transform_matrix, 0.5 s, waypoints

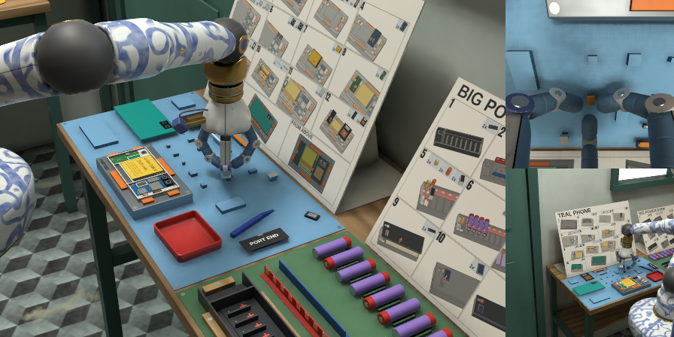R 500 -219 25, -1 0 -100, 69 72 0, 16, tips 0 -17 133, 14 8 133, -14 8 133. Base. Camera -206 -1054 717, 57 62 -53, 73 -68 0
matrix: -0.724 0.690 -0.007 0.500 0.690 0.724 0.002 -0.219 0.007 -0.003 -1.000 0.025; gripper: 0.016; thumb: 0.000 -0.017 0.133; index: 0.014 0.008 0.133; middle: -0.014 0.008 0.133
base: 0.000 0.000 0.000

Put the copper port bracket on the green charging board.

matrix: -0.724 0.690 0.001 0.502 0.690 0.724 -0.001 -0.218 -0.001 0.000 -1.000 0.017; gripper: 0.017; index: 0.015 0.009 0.133
